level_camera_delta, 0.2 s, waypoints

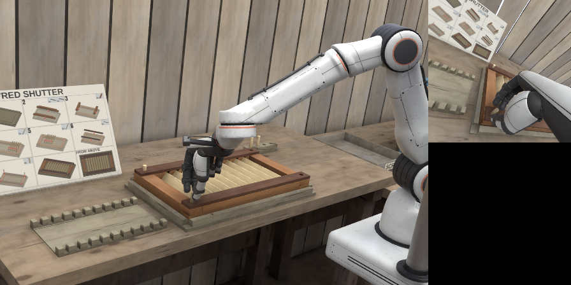R 15 622 1378, -7 99 8, -33 -10 94, 19, tips 21 46 177, 34 86 178, 9 86 178, -14 57 93, -31 56 85. Base. Camera 725, 4 33 94, 99 -11 0

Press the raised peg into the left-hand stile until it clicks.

R497485507497500498501t500499500i500500500m500500500r500500500l501500500 B500500500
